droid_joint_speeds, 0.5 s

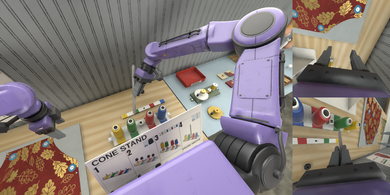R joints 132 35 29 97 10 -70 8, 474 -142 161, -25 58 -77, -24 73 63, 11. L joints 141 47 39 120 -42 -80 -14, 430 208 172, 0 0 -100, 100 0 0, 59. Torso joints 709. Base. Head -25 54. Camera 117 -31 635, 53 -25 -81, -42 -91 0

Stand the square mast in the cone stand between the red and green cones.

[0.00, 0.01, 0.14, 0.03, -0.16, -0.16, -0.41, 1.00, 0.00, 0.00, 0.00, 0.00, 0.00, 0.00, 0.00, 0.37, 0.000, 0.000, 0.000, 0.000, 0.00, 0.00]
